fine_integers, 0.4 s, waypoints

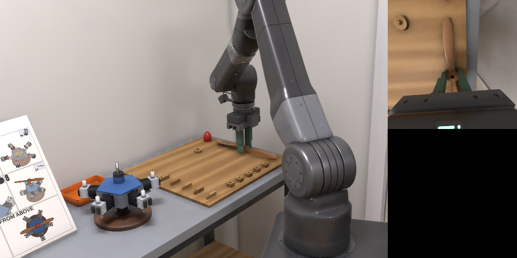R 324 -427 844, 0 0 -100, -41 -91 0, 27. Base. Camera -26 988 1424, 32 -89 -33, -94 -32 -6
32396,-42716,84424,-30681,6613,41,2689,0,0,0

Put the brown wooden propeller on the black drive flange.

34293,-38576,87402,-31083,4323,59,0,-1,-3,2
